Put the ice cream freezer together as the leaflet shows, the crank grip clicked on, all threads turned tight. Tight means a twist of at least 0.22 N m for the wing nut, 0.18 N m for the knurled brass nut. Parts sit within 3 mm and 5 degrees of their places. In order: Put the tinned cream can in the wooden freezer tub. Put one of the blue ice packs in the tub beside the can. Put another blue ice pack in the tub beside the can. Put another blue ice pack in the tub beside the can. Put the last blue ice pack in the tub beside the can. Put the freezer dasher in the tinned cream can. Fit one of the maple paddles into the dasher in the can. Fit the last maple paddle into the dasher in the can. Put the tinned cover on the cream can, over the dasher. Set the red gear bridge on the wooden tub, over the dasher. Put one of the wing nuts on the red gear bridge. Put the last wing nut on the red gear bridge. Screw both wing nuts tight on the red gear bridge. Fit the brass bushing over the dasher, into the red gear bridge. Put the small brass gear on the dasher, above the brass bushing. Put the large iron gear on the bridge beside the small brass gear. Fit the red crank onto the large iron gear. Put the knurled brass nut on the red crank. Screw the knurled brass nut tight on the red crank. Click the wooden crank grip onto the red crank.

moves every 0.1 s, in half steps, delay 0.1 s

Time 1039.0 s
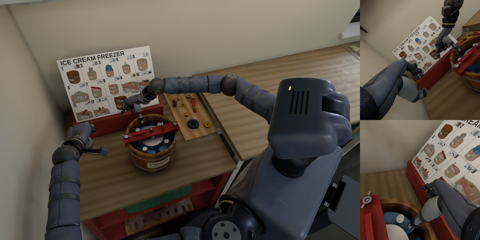C551 R459714428490596473412504547069t515489623i515603625m506543574r490540566l479539560e567662435 L429688377496594534509534407033t515477624i524429625m506430625r490459566l478460559e455646263

hold
R499500498500500500500
hold
R500502500
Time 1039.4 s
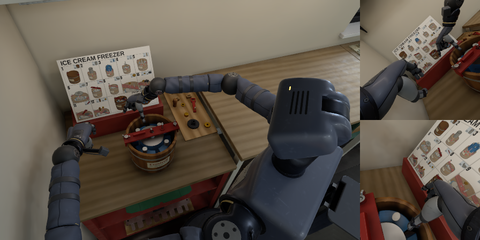C551 R460714429490596474413504549069t515489623i515603625m506543574r490540566l479539560e567662435 L428688377496594534509534407033t515477624i524429625m506430625r490459566l478460559e455646263

R500514500
R500528500
R500536500
R500536500
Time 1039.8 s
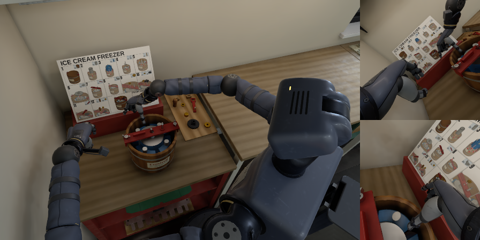C551 R460718429491596474413504548069t515489623i515603625m506543574r490540566l479539560e567663435 L429688377496594534509534407033t515477624i524429625m506430625r490459566l478460559e455646263

R500530500
R502524499
R502518499
R500512500e497498499
